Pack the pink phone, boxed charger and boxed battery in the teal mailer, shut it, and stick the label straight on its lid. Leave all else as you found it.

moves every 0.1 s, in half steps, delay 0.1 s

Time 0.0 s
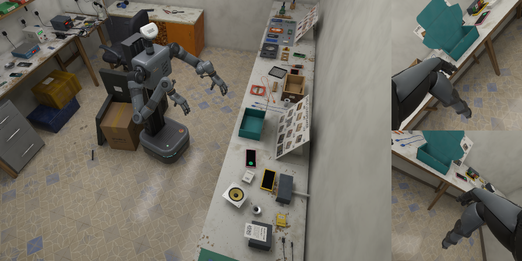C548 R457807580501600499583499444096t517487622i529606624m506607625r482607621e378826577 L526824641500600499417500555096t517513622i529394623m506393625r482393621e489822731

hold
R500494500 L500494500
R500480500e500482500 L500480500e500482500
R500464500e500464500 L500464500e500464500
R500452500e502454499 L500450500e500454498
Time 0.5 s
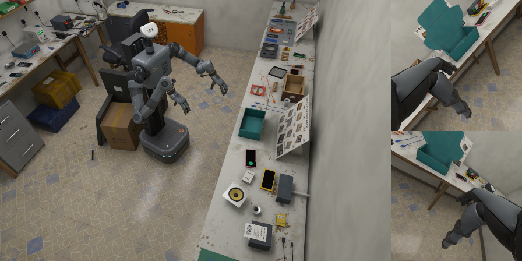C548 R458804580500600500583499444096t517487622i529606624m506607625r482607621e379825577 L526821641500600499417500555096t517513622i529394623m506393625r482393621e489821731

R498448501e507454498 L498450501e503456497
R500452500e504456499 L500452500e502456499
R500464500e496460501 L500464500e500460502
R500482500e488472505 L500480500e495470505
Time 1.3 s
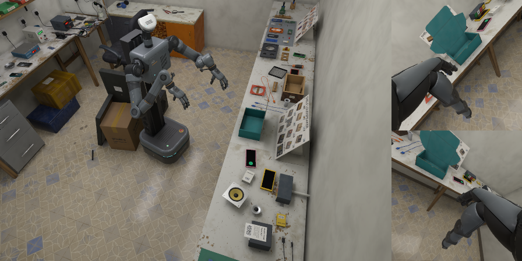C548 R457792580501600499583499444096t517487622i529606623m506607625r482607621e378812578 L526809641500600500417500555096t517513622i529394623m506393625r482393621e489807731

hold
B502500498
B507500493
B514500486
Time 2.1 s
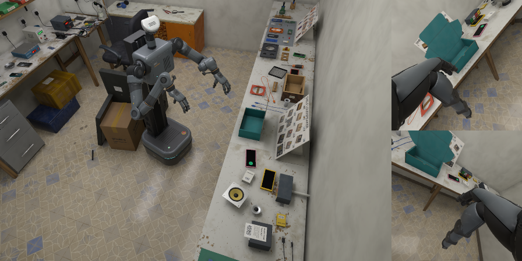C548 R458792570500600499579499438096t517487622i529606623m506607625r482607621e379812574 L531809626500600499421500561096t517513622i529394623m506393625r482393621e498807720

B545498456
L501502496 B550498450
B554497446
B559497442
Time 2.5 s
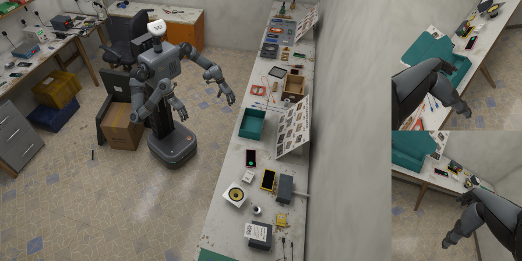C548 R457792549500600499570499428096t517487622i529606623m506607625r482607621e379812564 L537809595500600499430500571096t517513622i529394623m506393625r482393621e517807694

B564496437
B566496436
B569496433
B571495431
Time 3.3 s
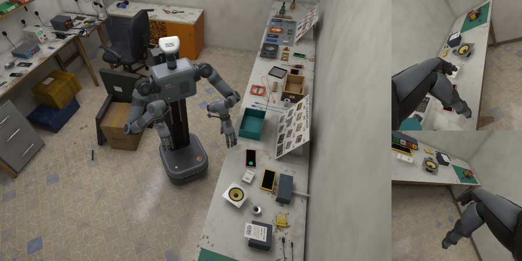C548 R439792491500600499536499407096t517487622i529606623m506607625r482607621e373812537 L530809501500600500464500593096t517513622i529394623m506393625r482393621e551807602

B572495429
B572495430
R498500500 B569495432
B567495435
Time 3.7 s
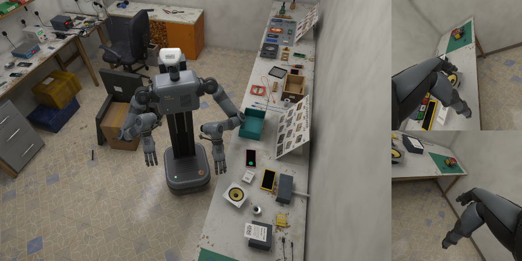C548 R420792465500600499515499401096t517487622i529606623m506607625r482607621e365812523 L511809455499600500484500599096t517513622i529394623m506393625r482393621e553807549

L498498501 B564495439
B560496444
B556496448
B551497452
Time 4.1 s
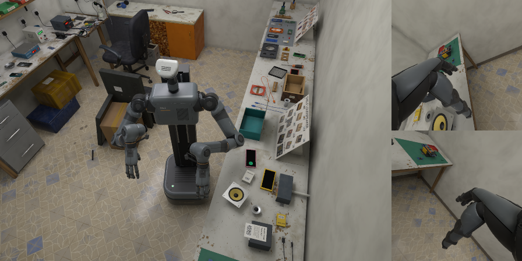C548 R399792445500600499496499400096t517487622i529606623m506607625r482607621e356812513 L487809419500600500503500600096t517513622i529394623m506393625r482393621e545807502

B546497457
L501498502 B540498463
R501498502 B534498468
B528498475
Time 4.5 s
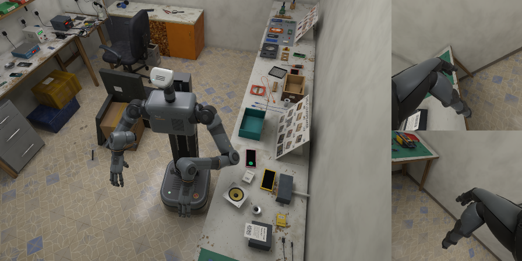C548 R382792434500600500483500401096t517487622i529606623m506607625r482607621e349812507 L466809397500600500516500599096t517513622i529394623m506393625r482393621e534807470

B521499481
B515499489
R505498503 L503498503 B509499494
R505498503
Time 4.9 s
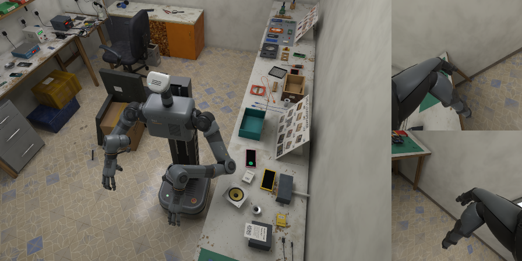C548 R375792430500600499478499403096t517487622i529606623m506607625r482607621e345812504 L456809388500600500521500598096t517513622i529394623m506393625r482393621e528807455

L503498503
hold
hold
hold
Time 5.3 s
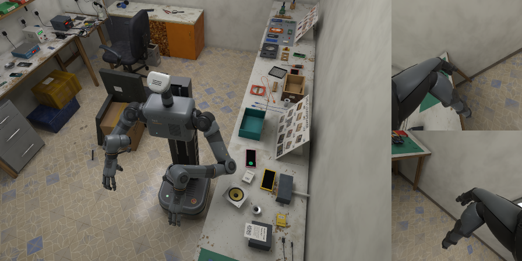C548 R376792430500600499478499402096t517487622i529606623m506607625r482607621e345812503 L457809388499600500521500598096t517513622i529394623m506393625r482393621e528807454

hold
hold
hold
hold
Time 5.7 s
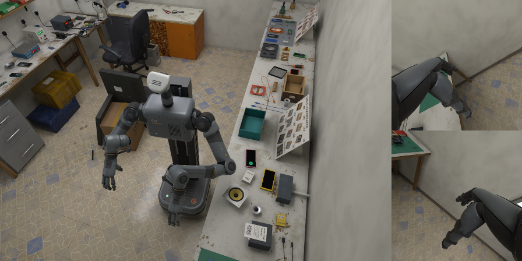C548 R375792430500600499477499403096t517487622i529606623m506607625r482607621e344812503 L457809388500600500522500598096t517513622i529394623m506393625r482393621e527807454

hold
L523502500500492500500t500496501i500504501m500504500r500505500 B500500500
L551504501500484500500t500491502i499509501m500510500r501510500
L580508504500476500500t500490501i499511501m500512500r501512500
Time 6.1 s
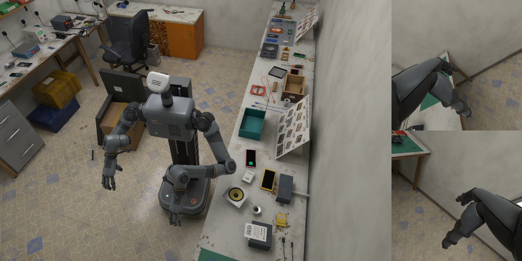C548 R375792430500600499477499403096t517487622i529606623m506607625r482607621e344812503 L460809387500600500518500598096t517510623i529397624m506395625r482396621e528807455

L596510504500470500500i499511500m500512500r501512500
L607510502500466500500t500495500i500505500m500505500r500505500
L607510502500466500500t500495500i500504500m500504500r500504500
L605510502500468498500t500495501m500501500
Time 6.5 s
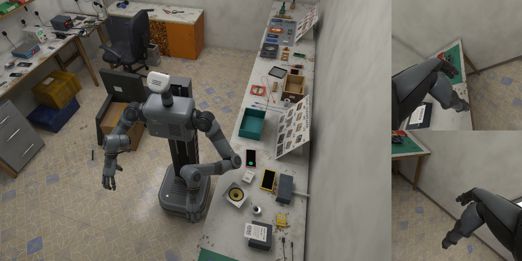C548 R375792430500600499477499403096t517487622i529606623m506607625r482607621e344812503 L480811388499600499496501600076t517501624i528408625m506408625r483408621e537809464

L607510502502466499500t500485501i499508501m500505500
L607510502502466499500t500497500i500501500m500501500
L606510504500466498500t500489500i500506500m500504500
L607510502498466500500t500506499i500497499m500499500e526496544
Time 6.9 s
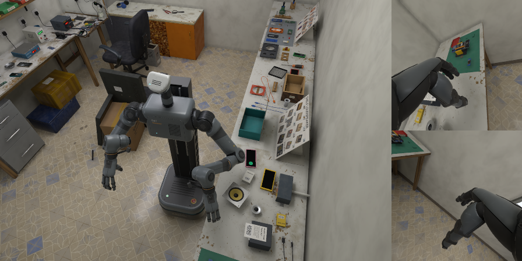C548 R375792430500600499477499403096t517487622i529606623m506607625r482607621e344812503 L503813389499600500472500596063t517492624i527413625m506411625r484410621e543810474

L607510502500466500500
L607510502500468498500
L604510504500468498500i500498500
L607512502500466498500
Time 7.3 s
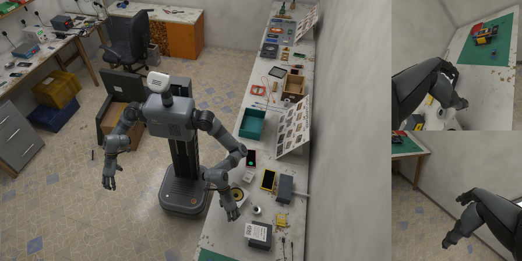C548 R375792430500600499477499403096t517487622i529606623m506607625r482607621e344812503 L526815390499600500449500586069t517496624i527411624m506410625r484410621e548810482

L607512502500466498500
L607510502500466498500
L604510504500466500500e514492512
L604510504500466500500
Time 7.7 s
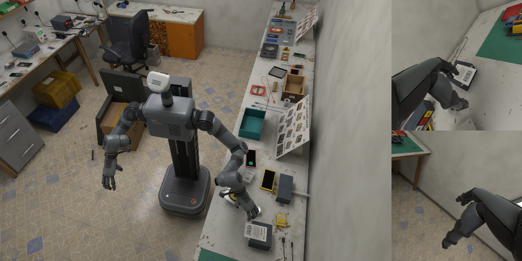C548 R375792430500600499477499403096t517487622i529606623m506607625r482607621e344812503 L549818390499600500429500571070t517497623i528410625m506410625r484410621e550810487

L607510502500466498500
L605510502500468498500
L607510502500466498500
L605510502500466498500e511482488
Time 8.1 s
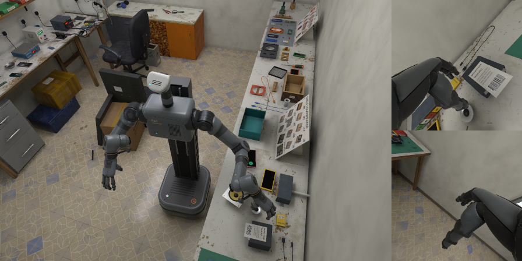C548 R375792430500600499477499403096t517487622i529606623m506607625r482607621e344812503 L572820391499600500414499551070t517497623i528410625m506410625r484410621e552808487

L605510502500468498500
L600518503499468498500
L590532502499472498500
L560556501500480500500
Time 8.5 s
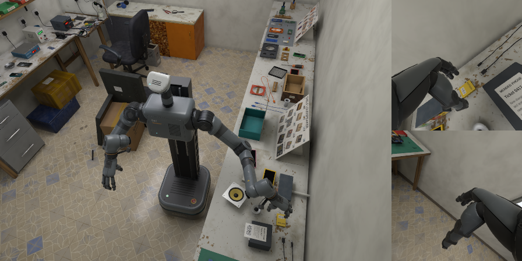C548 R375792430500600499477499403096t517487622i529606623m506607625r482607621e344812503 L594823392499600500404499528070t517497623i528410625m506410625r484410621e554804484

L531574500500490500500
L508572500
L500556500499500498500
L498530501
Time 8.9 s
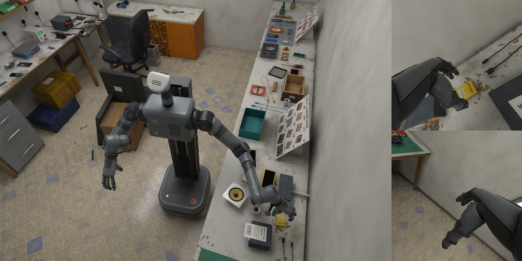C548 R375792430500600499477499403096t517487622i529606623m506607625r482607621e344812503 L601837392499600500402499522070t517497623i528410625m506410625r484410621e552806483

hold
L498500500
hold
hold
hold
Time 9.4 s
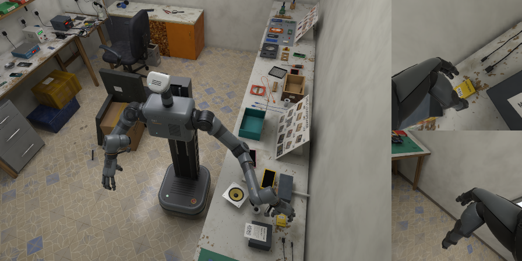C548 R375792430500600499477499403096t517487622i529606623m506607625r482607621e344812503 L600840392500600500402500522070t517497623i528410625m506410625r484410621e551807484

L510520501500502500500e505496503
L520540501
L520548503500502500500
L512544501500502500500
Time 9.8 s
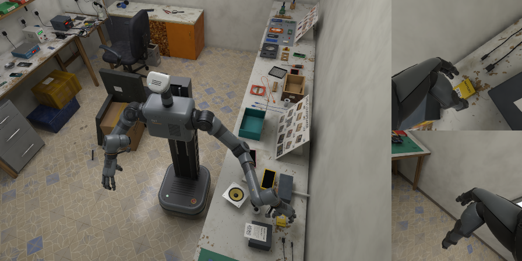C548 R375792430500600499477499403096t517487622i529606623m506607625r482607621e344812503 L603845392500600500403500523070t517497623i528410625m506410625r484410621e551807484

L506540501
L500532500
L498520500
hold
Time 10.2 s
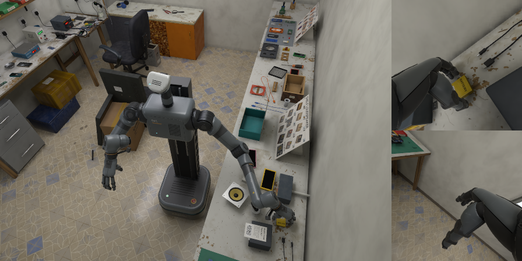C548 R375792430500600499477499403096t517487622i529606623m506607625r482607621e344812503 L604853392500600500403500524070t517497623i528410625m506410625r484410621e550808484

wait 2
L500502500t500494500i499506500m500506500r500505500
L500506500t500488500i499512500m500511500r501511500
Lt500487500i499512500m500512500r501512500
Lt500489500i499512500m500512500r501512500
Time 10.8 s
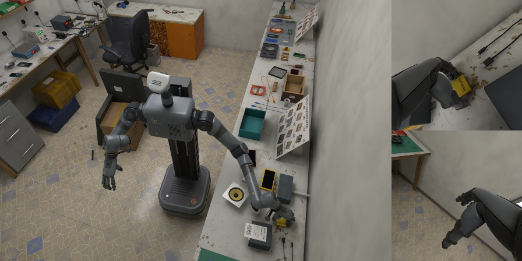C548 R375792430500600499477499403096t517487622i529606623m506607625r482607621e344812503 L604854392500600500403500524059t517492624i527416625m506415625r484415621e550809484

Lt500499500i500501500m500501500r501506500
Lt500496500i500501500r500501500
Lt500490499i500502499m500499499r500501500
Li500504499m500501499
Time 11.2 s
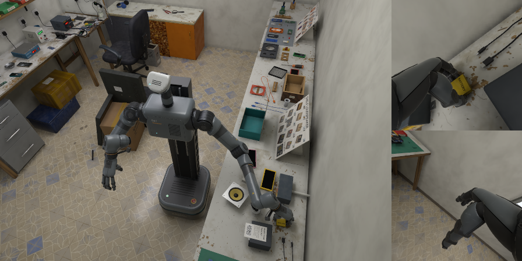C548 R375792430500600499477499403096t517487622i529606623m506607625r482607621e344812503 L604854392500600500403500524048t517487624i526422625m506422625r485424621e550809484

Lt500489498i499507499m500504499
Lt500490499
Lm500504500
Lm500503500
hold
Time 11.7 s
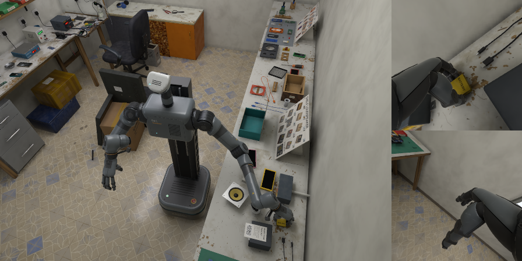C548 R375792430500600499477499403096t517487622i529606623m506607625r482607621e344812503 L604854392500600500403500524045t517485624i526423624m506422624r485423621e550809484

Lt501489499
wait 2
R488518497 L500476500
R475540492 L500446500
R460562488 L500416502
R450576485 L500398502
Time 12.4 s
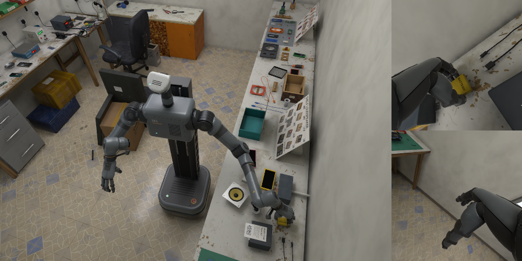C548 R372798428500600500478499403096t517487622i529606623m506607625r482607621e344813507 L604847392500600500403500524045t517485624i526423624m506422624r485423621e550808484

R449584483 L496390501500502500500e522470493
R451582483 L485396500500506500500e522472495
R460568486 L456416501500516500500e513486507
R471546491 L423444501502528500500e504504517
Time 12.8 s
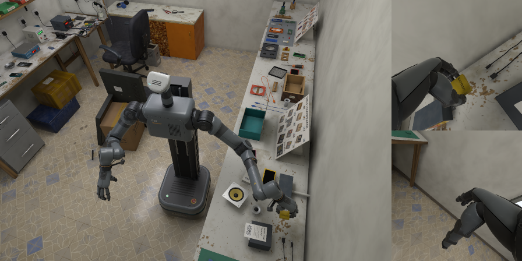C548 R362815425500600500478500403096t517487622i529606623m506607625r482607621e344816521 L602825392500600499404500527045t517485624i526423624m506422625r485423621e555803483

R484524496 L400472503502536500500e497514528
L394492504500538502500e492520531
L392500503500540502500e490520531
L387502504502542500500e492518525
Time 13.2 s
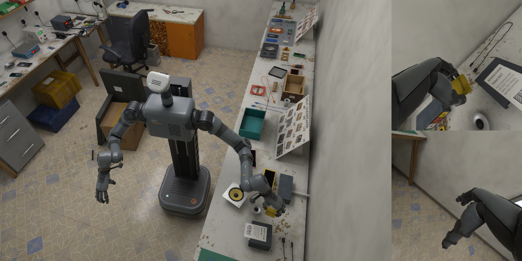C548 R359820424500600500478500403096t517487622i529606623m506607625r482607621e345817525 L581819393500600500414501551045t517485624i526423624m506422625r485423621e554805489

L387502504502540500500e493514521
L388502502500540502500e492512516
L388502502500540502500e493510511
L387502504501540502500
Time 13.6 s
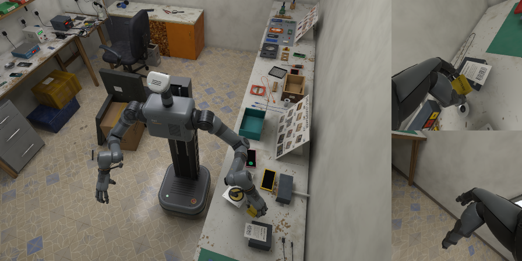C548 R359820424500600499478499403096t517487622i529606623m506607625r482607621e345817524 L557819393501600500433501574045t517485624i526423624m506422625r485423621e553808493

L390502503501542502500
L390500503500542502500
R498500500 L388500502500540502500
L390498503500540502500e496500483
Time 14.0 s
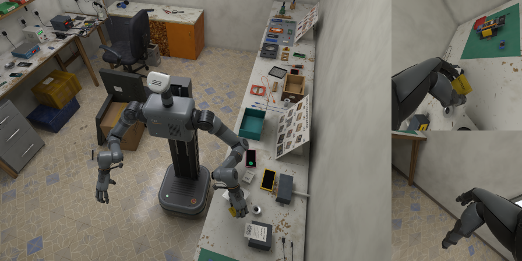C548 R359820424500600499478499403096t517487622i529606623m506607625r482607621e345817524 L533820394501600500458500591045t517485624i526423624m506422625r485423621e551810494

L390498503500540502500e497498479
L390500503500540500500
L390500503500540500500
L390500503501540502500
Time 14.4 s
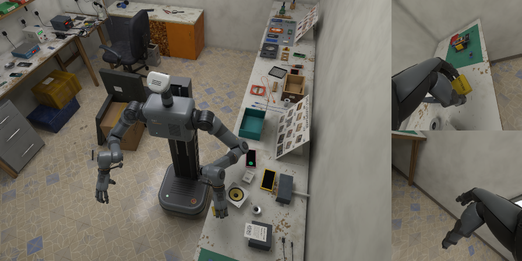C548 R359820424500600499478499403096t517487622i529606623m506607625r482607621e345817524 L509820395501600500486500599045t517485624i526423624m506422625r485423621e550810489

L390498503501540502500
L396498504500538502500
L415498503500532502500
L437500503500524502500
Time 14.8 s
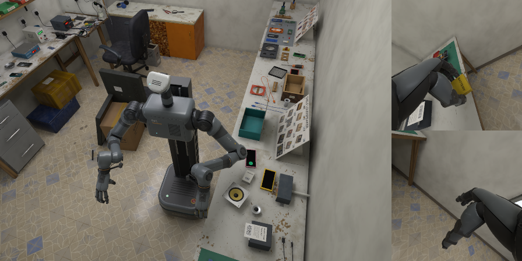C548 R359820424500600499478499403096t517487622i529606623m506607625r482607621e345817524 L487819395501600500515500599045t517485624i526423624m506422625r485423621e547810480

L469500500
L490500499
L500500500500500500500
hold
hold
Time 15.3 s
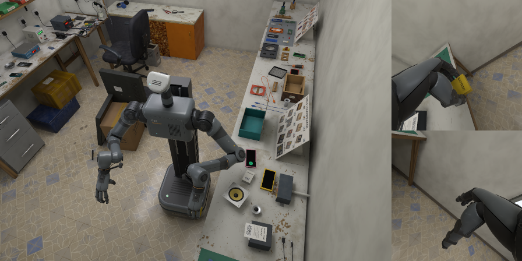C548 R359820424500600499478499403096t517487622i529606623m506607625r482607621e345817524 L480820395500600500523500597045t517485624i526423624m506422625r485423621e544810476

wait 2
B493500505
B481500515
R503496505500500500500 B468499526
R506492510 L506492510 B457499535
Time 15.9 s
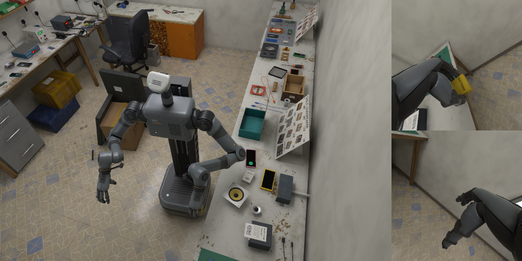C548 R360820424500600500478500402096t517487622i529606623m506607625r482607621e346817526 L482820397500600501522499598045t517485624i526423624m506422625r485423621e546810481

B447498541
L503498505 B440498546
R500500502 B437497550
B436497550
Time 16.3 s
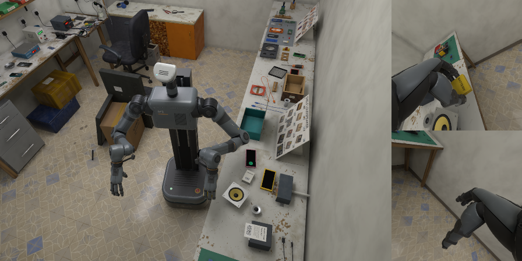C548 R379820437500600500491500400096t517487622i529606623m506607625r482607621e351817534 L503820425500600500509500600045t517485624i526423624m506422625r485423621e555810514

B438497549
B444498543
B451498537
B462499529
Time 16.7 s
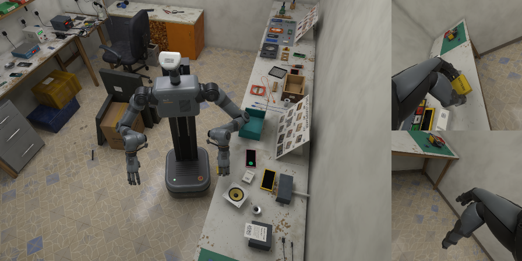C548 R398819454500600499506499400096t517487622i529606623m506607625r482607621e356817546 L523819461500600500494500600045t517485624i526423624m506422625r485423621e561810556

L497502495 B474499520
L498502493 B487500509
R497504495 L498502491 B496500505
B499500509
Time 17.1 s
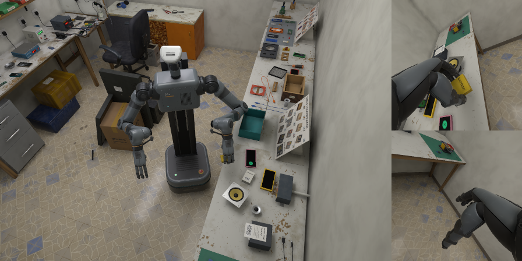C548 R405819463500600499512499401096t517487622i529606623m506607625r482607621e357817552 L529819479500600500488500599045t517485624i526423624m506422625r485423621e561810576

B496500521
R502498500 B493499533
L504498509 B490499542
R503496503 B489499548
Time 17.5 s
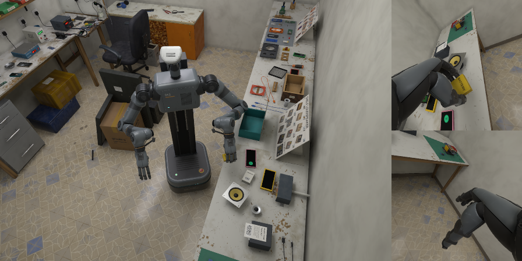C548 R411820461500600500517500401096t517487622i529606623m506607625r482607621e359817549 L534820483500600500483500599045t517485624i526423624m506422625r485423621e562810582

R502500500 B487499553
B485499560
L500498500 B483499566
B483498571
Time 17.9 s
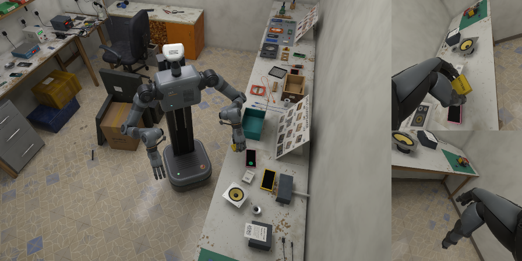C548 R432820462500600500533500405096t517487622i529606623m506607625r482607621e367817540 L550820503500600500467500595045t517485624i526423624m506422625r485423621e562810606

R501498502 B482498576
B481498578
L500500500 B480498579
B480498580
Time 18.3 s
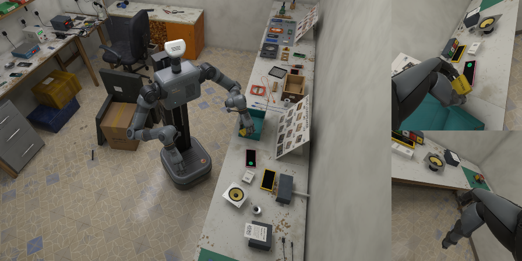C548 R461820469500600500553500415096t517487622i529606623m506607625r482607621e380817530 L567820536500600500447500585045t517485624i526423624m506422625r485423621e555810638

B480498581
B481498579
R500500500 B481498577
B482498574
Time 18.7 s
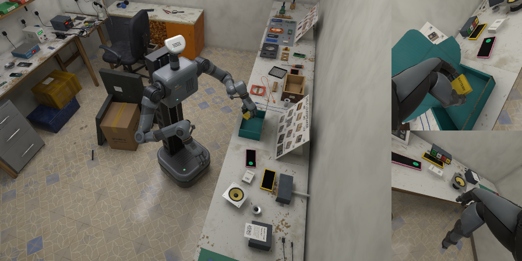C548 R489819484500600500572500431096t517487622i529606623m506607625r482607621e395817523 L576820574500600500428500569045t517485624i526423624m506422625r485423621e539810670

B483498569
B485498563
B486498557
R499500498 B488498551
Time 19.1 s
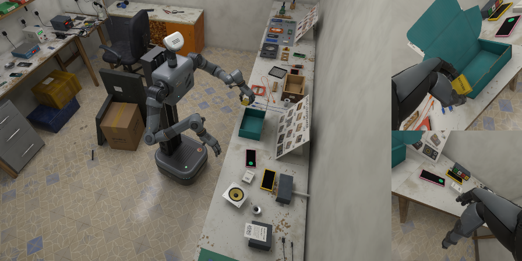C548 R508819499500600500584500446096t517487622i529606623m506607625r482607621e410817520 L576820604500600500416500555045t517485624i526423624m506422625r485423621e519810694

L499500498 B490499542
B492499534
R499502498 B494499526
B497499518
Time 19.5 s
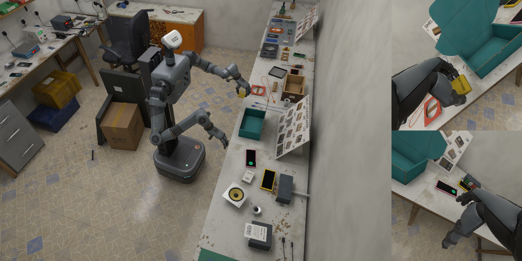C548 R521819514500600500591500459096t517487622i529606623m506607625r482607621e419817520 L572820628500600500409500541045t517485624i526423624m506422625r485423621e505810707

R499500498 L501500496 B499499509
hold
hold
hold
